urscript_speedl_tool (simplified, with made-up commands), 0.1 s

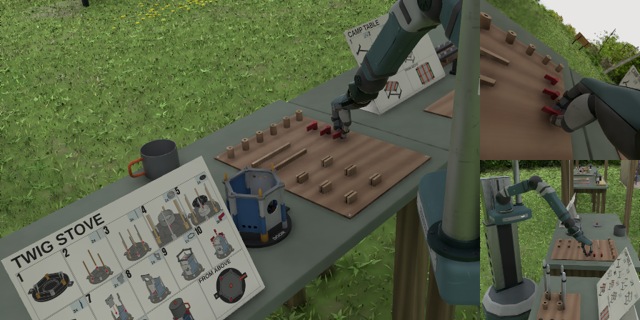R 210 718 1394, -2 100 7, -31 -7 95, 4, tips 15 36 124, 21 54 125, 4 54 125. Base. Camera 737, -5 49 87, 100 10 0

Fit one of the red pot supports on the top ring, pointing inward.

speedl(in_tool([0.001, 0.002, -0.038, 0.00, 0.00, 0.00]), a=5)
rq_move(255)
set_thumb([0.000, 0.000, 0.000])
set_index([0.000, 0.000, 0.000])
set_middle([0.000, 0.000, 0.000])
set_base([0.000, 0.000, 0.00])
